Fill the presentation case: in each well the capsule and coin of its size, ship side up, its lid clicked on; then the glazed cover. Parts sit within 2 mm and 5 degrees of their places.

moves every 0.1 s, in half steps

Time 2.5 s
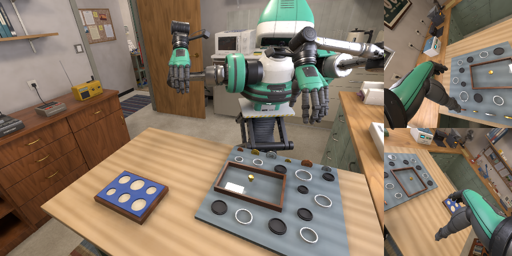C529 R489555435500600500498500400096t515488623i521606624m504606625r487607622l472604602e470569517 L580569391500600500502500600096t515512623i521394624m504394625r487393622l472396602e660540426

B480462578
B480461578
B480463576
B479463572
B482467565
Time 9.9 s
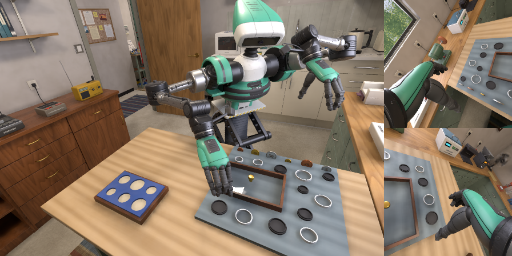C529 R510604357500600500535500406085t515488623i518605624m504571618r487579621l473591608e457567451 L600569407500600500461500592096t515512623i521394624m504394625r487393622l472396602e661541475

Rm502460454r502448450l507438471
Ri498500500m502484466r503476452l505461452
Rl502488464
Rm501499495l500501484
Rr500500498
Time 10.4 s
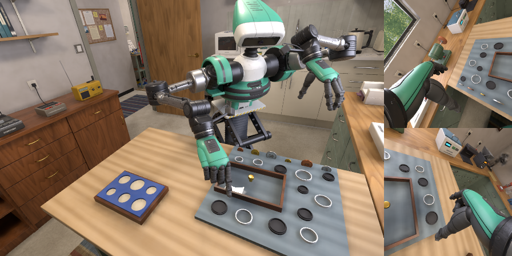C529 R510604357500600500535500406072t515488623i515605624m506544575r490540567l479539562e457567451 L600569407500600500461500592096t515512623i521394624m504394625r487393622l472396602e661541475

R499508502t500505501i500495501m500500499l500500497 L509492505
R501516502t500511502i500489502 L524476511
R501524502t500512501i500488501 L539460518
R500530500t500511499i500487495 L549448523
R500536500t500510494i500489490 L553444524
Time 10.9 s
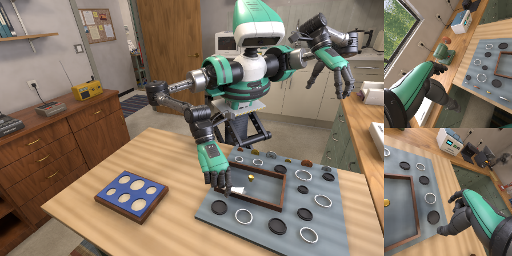C529 R511608357500600500535500406051t515501624i515590624m506544575r490540566l478539560e457567451 L607561410500600500461500592096t515512623i521394624m504394625r487393622l472396602e665539480

R499542502t500509491i500495493 L551444524
R499544502t500504494i500498495 L546452520
R500546500t500502495 L537462515e517482528
R500544500t500503500i500496499m500500499r500500499 L524476511e511486520
R499540502t497501498i499500499m500499500
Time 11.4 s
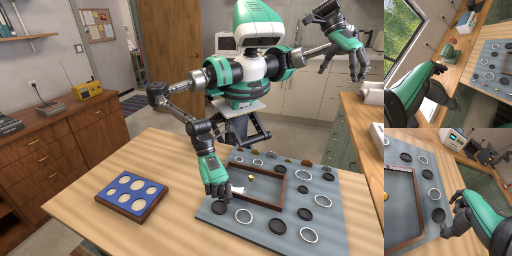C529 R511621357500600500535500406037t515511616i515582616m506544574r490540566l478539560e457568451 L618549415500600500462500592096t515512623i521394624m504394625r487393622l472396602e670536487

R500534500t499500498
R500532500t500499498 L500502500
R500526500
R500520500m500501500
R501514502
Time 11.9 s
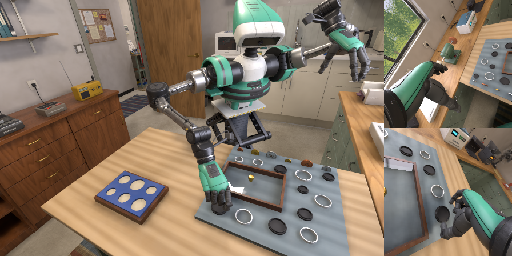C529 R510627357500600500535500406038t515511614i515583615m506543574r490540566l478539560e457569451 L618549415500600500461500592096t515512623i521394624m504394625r487393622l472396602e670536487

R499508502
R500504500
hold
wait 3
L499504502
hold
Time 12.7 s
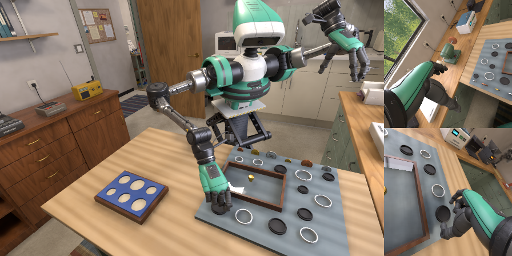C529 R511628357500600500535500406038t515511614i515583615m506544574r490540566l478539560e457569451 L618549415500600500461500592096t515512623i521394624m504394625r487393622l472396602e670536487

hold
L500502500
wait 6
R501520498
R501538496
R502540494
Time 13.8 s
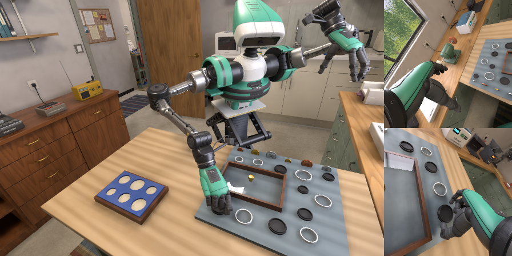C529 R511631357500600500535500406038t515511614i515583615m506544574r490540566l478539560e458571450 L618549415500600500461500592096t515512623i521394624m504394625r487393622l472396602e670536487

R499528496498502501500
R501516498
hold
hold
hold
Rt501502497i501497496
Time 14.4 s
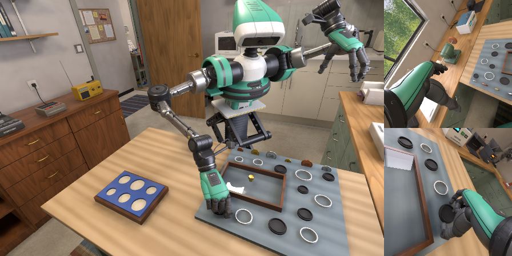C529 R511635356499600499534500406038t515511614i515583615m506544574r490540566l478539560e458572450 L618549415500600500461500592096t515512623i521394624m504394625r487393622l472396602e670536487

Rt501505494i501495493
R500506500t501505494
Rt501504496i501496497
Rt501505498i501496499
Ri500499500
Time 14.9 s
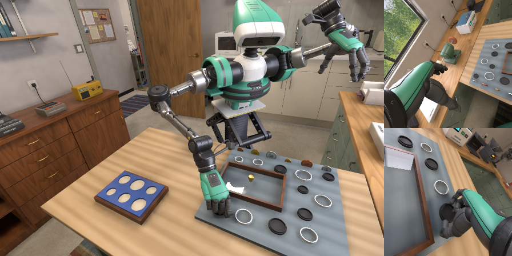C529 R511635356499600499534500406030t516516607i516578608m506544574r490540566l478539560e458572450 L618549415500600500461500592096t515512623i521394624m504394625r487393622l472396602e670536487

Rt500502499i500498499m500500499
Rt499504499i500495498m500500497r500500498l501501498
Rt500506499i501493498r500500497l501501497
R500504500m500500497r500500497
R500506500i501492498m500500497r500500497l501500497
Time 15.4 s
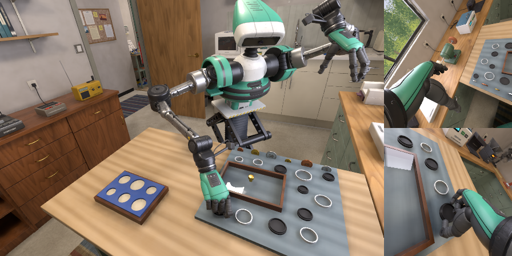C529 R511635356499600499534499406029t516517607i516578608m506544571r490540563l479540557e458572450 L618549415500600500461500592096t515512623i521394624m504394625r487393622l472396602e670536487

R499506502t500507498m500500497r500500497
Rm500500497r500500497l500500498
Rm500500497r500500497l500500498
R500502500
R498484501m500500497r500501498l500501498
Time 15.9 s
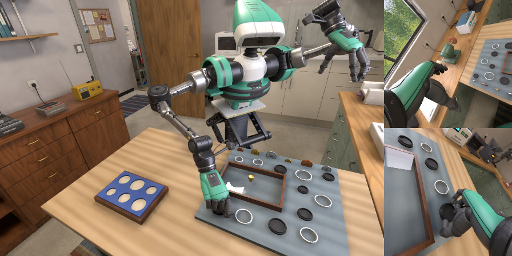C529 R511635356499600499534499406029t516517607i516579608m506544567r490540559l479539553e458572450 L618549415500600500461500592096t515512623i521394624m504394625r487393622l472396602e670536487

R488466505
R458462517m500500497r500501498
R427474528
R408484535m500501498r499501499l500501499e471438554
R403492538
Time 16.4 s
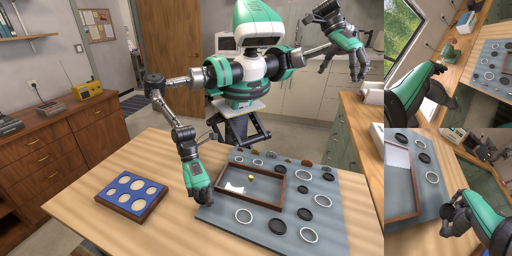C529 R495627362499600499534499406029t516517607i516579608m506545563r490542557l478541551e453561458 L618549415500600500461500592096t515512623i521394624m504394625r487393622l472396602e670536487

R401494537
R401500539t499506498r500502499
R401500537502500501500
R401500537
R401502537
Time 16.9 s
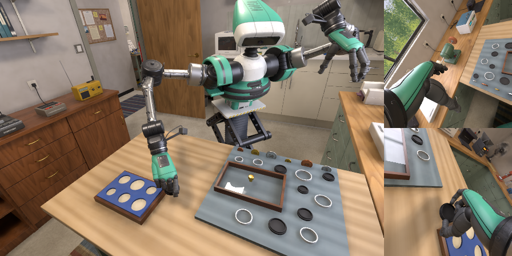C529 R468627372499600499534499406030t516517607i516579608m506545562r490543556l478541551e450550472 L618549415500600500461500592096t515512623i521394624m504394625r487393622l472396602e670536487

R401502537
R401504537
R404506536
R413508533
R423510529
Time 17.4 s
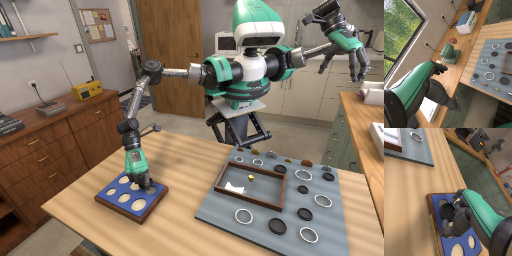C529 R444628382500600499535499406030t516517607i516579608m506545562r490543556l478541551e448551481 L618549415500600500461500592096t515512623i521394624m504394625r487393622l472396602e670536487

R441512524
R458512517
R476508510
hold
R500502500
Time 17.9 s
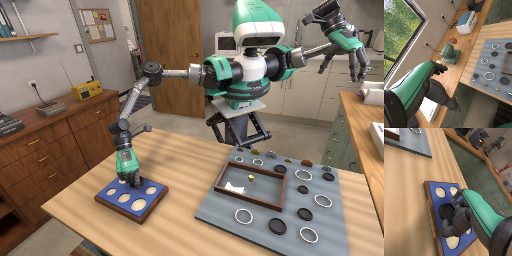C529 R436629385500600499535499406030t516517607i516579608m506545562r490543556l478541551e447553482 L618549415500600500461500592096t515512623i521394624m504394625r487393622l472396602e670536487

hold
hold
hold
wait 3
R499510498495500494500
R495516496491502489500
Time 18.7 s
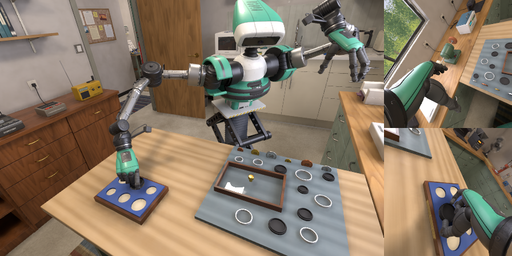C529 R436630385502600497535497406030t516517607i516579608m506545562r490543556l478541551e447554482 L618549415500600500461500592096t515512623i521394624m504394625r487393622l472396602e670536487

R495518496493502489500
R498514499
R499510502
hold
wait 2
R500502500t500503500i501495499
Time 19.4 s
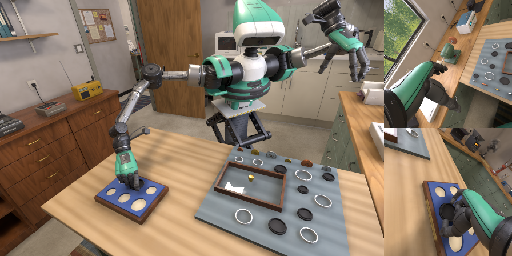C529 R436632384505600495534493406030t516518607i516579608m506545562r490543556l478541551e447556482 L618549415500600500461500592096t515512623i521394624m504394625r487393622l472396602e670536487

R500494500t499500500i500499500
R498474499t500499500i500501502
R504456499t500498500i499502503
R530456490t499496503i499504505m500500501r500499501l500500501
R561468476t499495505i499502503m500499505r500498504l500500503
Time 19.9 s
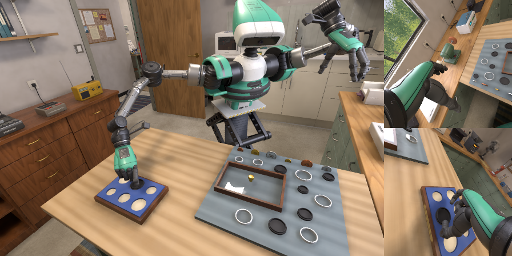C529 R438624383505600495534493406033t515515608i515582611m506545562r490543556l478541551e447553484 L618549415500600500461500592096t515512623i521394624m504394625r487393622l472396602e670536487

R583484466i500500501m500498507r500499503l500499503
R595496459501500502500m500498508r500498506l501498505
R598500458m500500506r500500504
R600502459m500501504r500500504l500500503
R599502461500498500500m500501503r500500502l500500502
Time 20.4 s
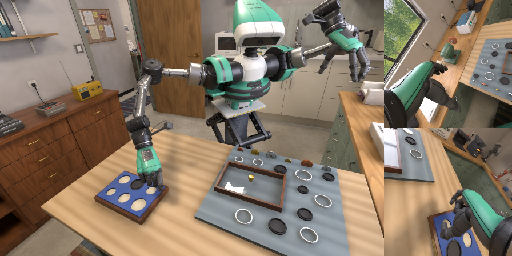C529 R462622373504600496534495406036t515511612i515582613m506543573r490541563l478540557e449549476 L618549415500600500461500592096t515512623i521394624m504394625r487393622l472396602e670536487

R601504461r500500502l500500502
R602504459502500501500
R600504459r500500502
R599502461499500502500r500499501
R599502461499500502500r500499501
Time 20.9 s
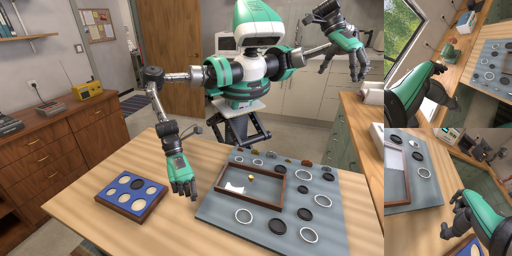C529 R489622362503600498534497406036t515511612i515582613m506544574r490541566l478540559e452555463 L618549415500600500461500592096t515512623i521394624m504394625r487393622l472396602e670536487

R600504459
R598506458499500502500
R598504458499500502500
R600504459
R599506461499500502500
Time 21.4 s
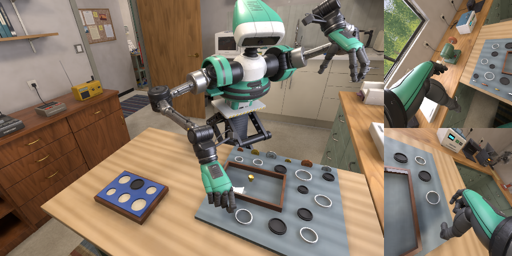C529 R515623351502600499534498406036t515511612i515582613m506544574r490540566l478540559e461574446 L618549415500600500461500592096t515512623i521394624m504394625r487393622l472396602e670536487

R599508461
R599508461499500502500e573540438
R597510460
R588512464499500502500
R578512469499500502500
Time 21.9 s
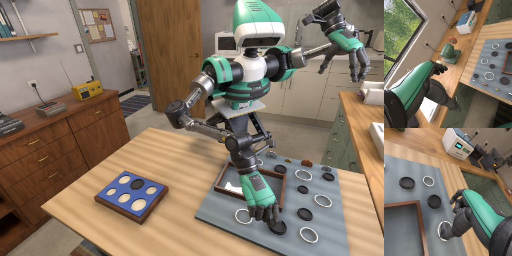C529 R541625340501600500534500406036t515511612i515582613m506544574r490540566l478540559e480585431 L618549415500600500461500592096t515512623i521394624m504394625r487393622l472396602e670536487

R559516476
R542516483
R521512492
R507506498500500500500
hold
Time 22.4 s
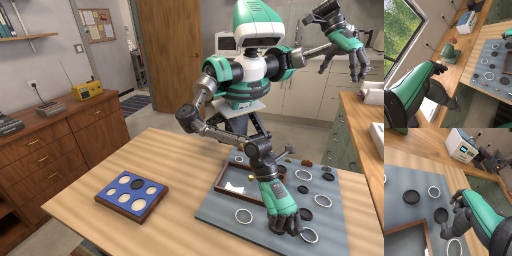C529 R551628336500600500534500406036t515511612i515582613m506544574r490540566l478540559e490588426 L618549415500600500461500592096t515512623i521394624m504394625r487393622l472396602e670536487

hold
hold
hold
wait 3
R499522502
R501540504
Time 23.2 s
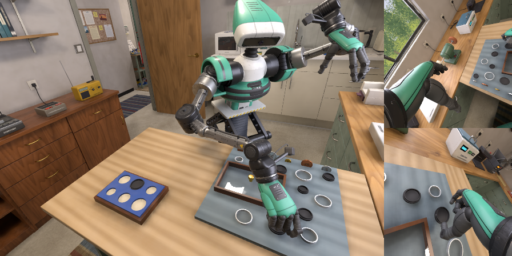C529 R550631336500600500534500406036t515511612i515582613m506544574r490540566l478540559e490588426 L618549415500600500461500592096t515512623i521394624m504394625r487393622l472396602e670536487

R503542505
R501530504
R501518502
R499508502
Rt501500500
hold
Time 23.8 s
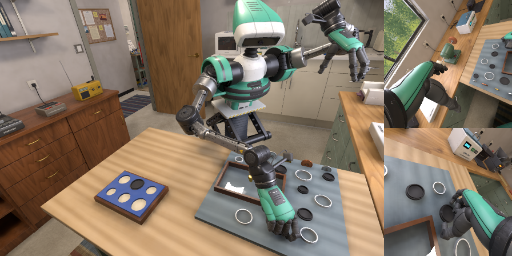C529 R551635337500600500534500406036t514512611i515582612m506544574r490540566l478540559e490590427 L618549415500600500461500592096t515512623i521394624m504394625r487393622l472396602e670536487

Rt502503496i501497496
Rt502505495i501495495
R500504500t501505496i501495496
Rt500505499i500496499
Rt500501500i500499500
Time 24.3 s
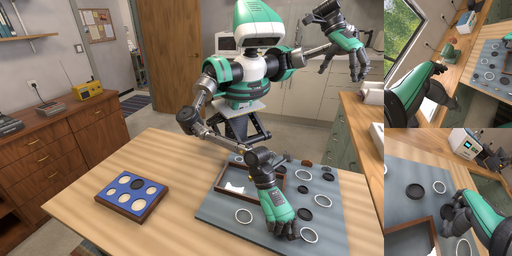C529 R551636337500600500534500406028t516517607i516577608m506544574r490540566l478540559e490590427 L618549415500600500461500592096t515512623i521394624m504394625r487393622l472396602e670536487

Rt500503500i500497499m500500499r500500499
Ri501496498m500500497r500500497l501500498
R500504500t501504499i501495499
R500506500t501505499m500500497r500500497l501500497
Rt500506499i500494499m500500497r500500497
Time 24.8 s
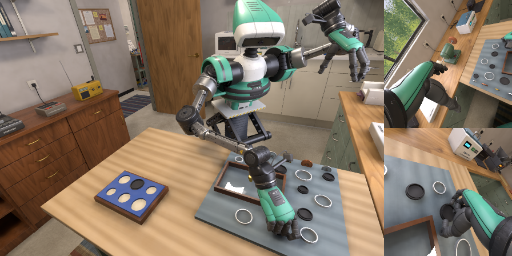C529 R551636337500600500534500406027t516517607i516576608m506544571r490540563l479540556e490590427 L618549415500600500461500592096t515512623i521394624m504394625r487393622l472396602e670536487

Ri501493498m500500497r500500497l500500498
Rt500507498m500500497r500500497l500500498
R498502501
R493484502m500500497r500501497l500501498
R484464504
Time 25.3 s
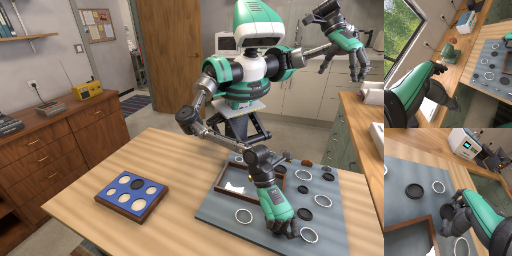C529 R550634337500600500534500406027t517518607i516577608m506544566r490540558l479540553e489590427 L618549415500600500461499592096t515512623i521394624m504394625r487393622l472396602e670536487

R451460510m500500497l500501498
R415474519r500501498l500501498
R395486523e422468539
R391492524m500501498r499501499
R391494524
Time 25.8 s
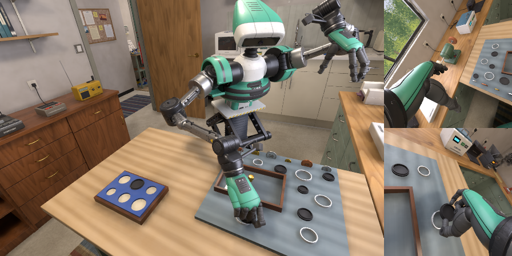C529 R526628342500600499534499406027t517518607i516577608m506545563r490542556l478542551e473583435 L618549415500600500461500592096t515512623i521394624m504394625r487393622l472396602e670536487

R391498524
R391498524r500502499
R391500524
R391500524
R391502524
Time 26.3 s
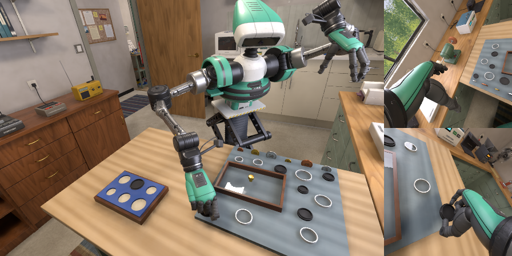C529 R497627349500600499534499406027t517518607i516577608m506545562r490543555l478542551e459572449 L618549415500600500461500592096t515512623i521394624m504394625r487393622l472396602e670536487

R391502524502500501500
R391502524
R391502524
R389504523
R391506524
